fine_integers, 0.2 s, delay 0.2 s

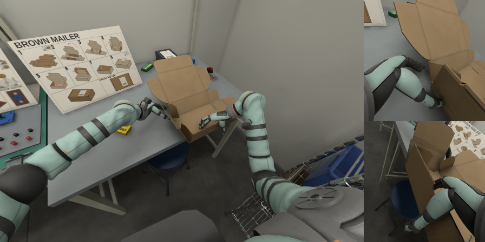R 434 -321 815, -11 12 -99, 63 78 3, 81, tips 14 -11 102, 18 89 104, 4 89 106. L 574 -150 842, -25 -83 -50, -95 12 28, 80, tips 14 6 103, 18 -86 105, 3 -88 105. Base. Head -22 40. Camera 172 -32 1296, 57 -29 -77, -37 -93 7
43442,-32079,81529,-9920,-28230,-1186,8060,1375,-1117,10196,1801,8866,10441,413,8896,10554,57445,-14974,84248,15404,-14996,5645,8036,1447,614,10311,1762,-8587,10532,298,-8776,10519,0,0,0,-3843,6971

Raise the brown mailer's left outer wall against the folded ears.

43512,-32061,80676,-9881,-28009,-739,8060,1366,-651,10310,1793,8831,10467,6,9304,10558,56957,-16877,84876,13895,-16123,4717,7537,1584,182,10462,1760,-8516,10523,297,-8463,10519,12,4,2,-3852,6971
